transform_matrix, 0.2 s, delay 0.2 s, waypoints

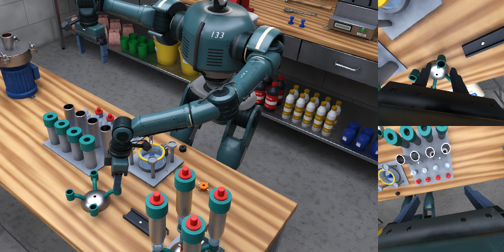R 340 -337 319, 0 0 -100, 0 -100 0, 110. L 595 11 84, 13 -12 -98, 68 74 0, 45. Base. Camera 1140 658 949, -65 -45 -61, -59 81 4
right matrix: 1.000 0.000 -0.001 0.340 0.000 -1.000 0.002 -0.337 -0.001 -0.002 -1.000 0.319; gripper: 0.110
left matrix: -0.724 0.677 0.130 0.595 0.667 0.736 -0.115 0.011 -0.174 0.003 -0.985 0.084; gripper: 0.045
base: 0.000 0.000 0.000

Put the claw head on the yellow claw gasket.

left matrix: -0.724 0.677 0.130 0.595 0.668 0.736 -0.115 0.011 -0.174 0.004 -0.985 0.052
